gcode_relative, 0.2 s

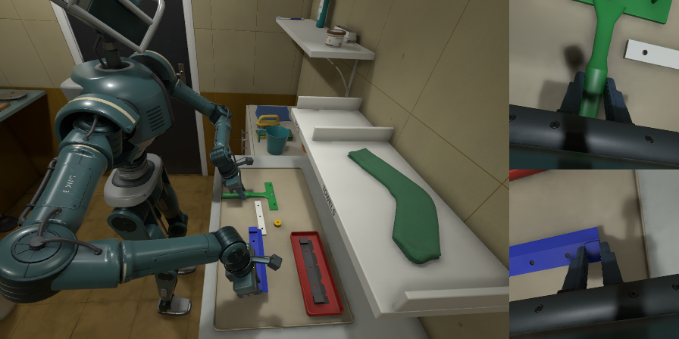R 426 -444 68, 34 0 -94, 0 -100 0, 18. L 404 -54 23, 41 2 -91, 3 -100 -1, 26. Base. Camera 368 -728 704, 9 77 -63, 100 -7 5

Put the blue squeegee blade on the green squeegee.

T1 G91 G1 X13.5 Y41.1 Z2.9 A0.0 B0.0 C0.5 S0.0
T2 G91 G1 X0.0 Y0.0 Z0.0 A0.0 B0.0 C0.0 S0.0
